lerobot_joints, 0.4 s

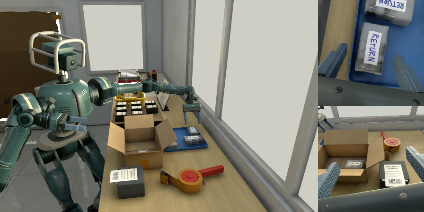R joints 31 39 -1 143 -106 72 -1, 395 -119 292, 59 77 -24, 80 -57 17, 110. L joints 80 73 -82 52 -59 74 -72, 510 569 81, 40 -39 -83, -70 -71 -1, 76. Torso joints 291. Base. Camera 1164 -539 690, -60 71 -36, 76 64 -1
{"right_j1.pos": 31.5, "right_j2.pos": 39.1, "right_j3.pos": -1.1, "right_j4.pos": 142.6, "right_j5.pos": -106.2, "right_j6.pos": 72.1, "right_j7.pos": -0.8, "right_grip.pos": 100, "left_j1.pos": 79.9, "left_j2.pos": 73.5, "left_j3.pos": -82.0, "left_j4.pos": 52.0, "left_j5.pos": -59.4, "left_j6.pos": 74.3, "left_j7.pos": -71.8, "left_grip.pos": 69, "t1.pos": 291.2, "forward.pos": 0.0, "left.pos": 0.0, "turn_left.pos": 0.0}

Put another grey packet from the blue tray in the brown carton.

{"right_j1.pos": 31.6, "right_j2.pos": 39.1, "right_j3.pos": -1.1, "right_j4.pos": 142.6, "right_j5.pos": -106.2, "right_j6.pos": 72.2, "right_j7.pos": -0.7, "right_grip.pos": 100, "left_j1.pos": 78.5, "left_j2.pos": 72.5, "left_j3.pos": -87.5, "left_j4.pos": 54.1, "left_j5.pos": -55.6, "left_j6.pos": 67.1, "left_j7.pos": -71.4, "left_grip.pos": 69, "t1.pos": 290.6, "forward.pos": 0.0, "left.pos": -0.2, "turn_left.pos": 0.0}
